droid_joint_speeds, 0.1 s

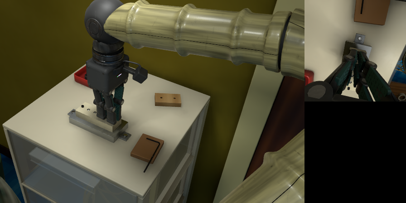R joints 128 31 77 125 -59 -79 0, 499 10 934, 0 0 -100, -100 6 0, 6. Torso joints 418. Camera 15 -325 1446, 71 33 -63, 47 -88 7

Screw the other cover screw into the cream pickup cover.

[0.30, -0.06, -0.40, -0.02, 0.14, 0.28, 1.94, 1.00, 0.020]
